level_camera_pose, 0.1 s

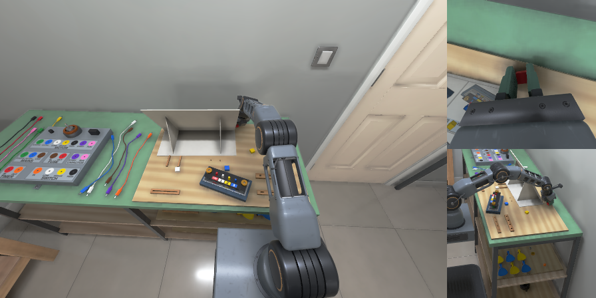R 73 624 715, -22 90 38, 94 9 34, 20. Base. Head 2 50. Camera 661, 0 77 64, 100 0 0
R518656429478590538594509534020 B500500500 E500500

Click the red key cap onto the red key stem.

R519654428478590538594509534000
